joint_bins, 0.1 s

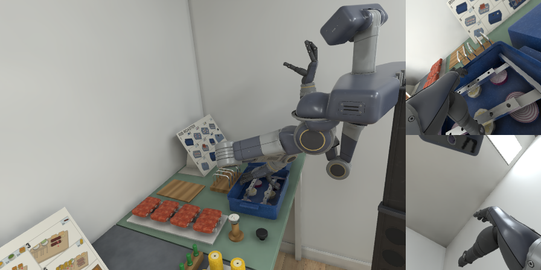R joints -35 18 25 133 -8 26 12, 334 -155 630, 66 13 74, -69 -27 67, 96, tips 15 -12 123, 21 106 124, 4 106 125, -13 107 122, -28 104 102. L joints 17 70 -118 107 26 -96 127, 406 62 48, 8 2 -100, -93 -37 -8, 96, tips 15 36 106, 21 -130 107, 4 -130 108, -13 -131 104, -31 -125 84. Torso joints 686. Base. Camera -214 872 694, 73 -60 -33, -66 -74 -13

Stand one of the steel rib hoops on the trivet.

128 129 128 128 127 127 129 255 128 128 128 128 128 128 128 128 128 128 128 128 128 128 128 127 134 132 133 135 125 128 255 128 128 128 128 128 128 128 128 128 128 128 128 128 128 128 127 128 128 128
